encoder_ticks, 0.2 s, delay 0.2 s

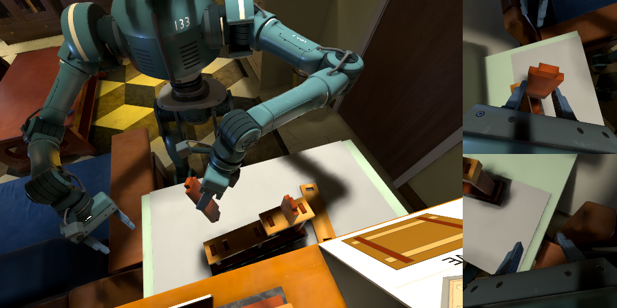R joints 47 39 -44 96 -120 80 -6, 545 -176 141, 32 31 -90, 71 -71 1, 70. L joints 83 42 -81 102 -90 66 -46, 497 75 236, 18 -46 -87, -93 20 -30, 49. Torso joints 442. Base. Camera 710 155 705, -57 -1 -82, 8 99 -7
2580,2486,1543,3139,684,2958,1983,70,2995,2522,1121,3214,1028,2795,1522,49,442,0,0,2048

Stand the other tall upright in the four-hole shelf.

2580,2486,1543,3139,684,2958,1984,70,2949,2539,1180,3094,1145,2754,1497,39,442,0,0,2048
